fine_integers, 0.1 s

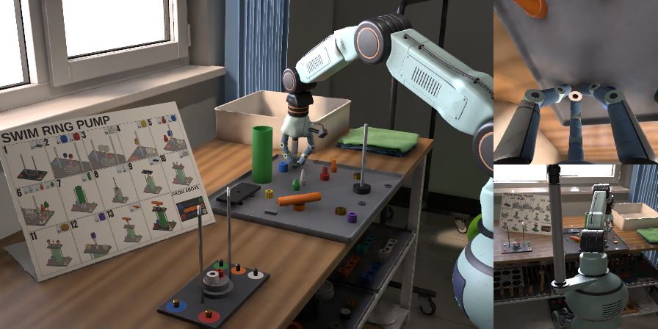R 490 -431 23, 4 -11 -99, 81 58 -3, 18, tips 0 -17 147, 14 8 147, -15 9 147. Base. Camera 119 1156 565, 30 -90 -32, -95 -31 0
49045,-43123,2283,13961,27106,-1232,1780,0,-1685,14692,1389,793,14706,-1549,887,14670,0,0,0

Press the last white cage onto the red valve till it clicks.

49043,-43133,2247,13962,27109,-1234,63,0,-897,14314,465,313,14164,-440,230,14066,2,-6,-1
